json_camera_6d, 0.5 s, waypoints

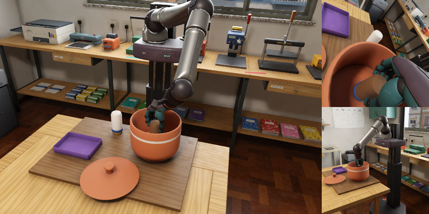R -24 81 1025, -5 88 48, -67 -38 63, 54, tips 15 13 125, 21 81 126, 3 82 126, -12 81 121, -28 83 110. Base. Camera 717, 4 -87 -49
{"arm": {"position": [-0.024, 0.081, 1.025], "rotation": [-0.739, 0.292, -0.607, -0.672, -0.385, 0.633], "gripper": 0.054, "thumb": [0.015, 0.013, 0.125], "index": [0.021, 0.081, 0.126], "middle": [0.003, 0.082, 0.126], "ring": [-0.012, 0.081, 0.121], "little": [-0.028, 0.083, 0.110]}, "base": [0.000, 0.000, 0.000]}

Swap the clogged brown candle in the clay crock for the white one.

{"arm": {"position": [-0.026, 0.080, 1.026], "rotation": [-0.998, -0.058, 0.028, 0.053, -0.489, 0.871], "gripper": 0.053, "thumb": [0.015, 0.013, 0.125], "index": [0.021, 0.081, 0.126], "middle": [0.003, 0.082, 0.126], "ring": [-0.012, 0.081, 0.121], "little": [-0.028, 0.083, 0.110]}, "base": [0.000, 0.000, 0.000]}
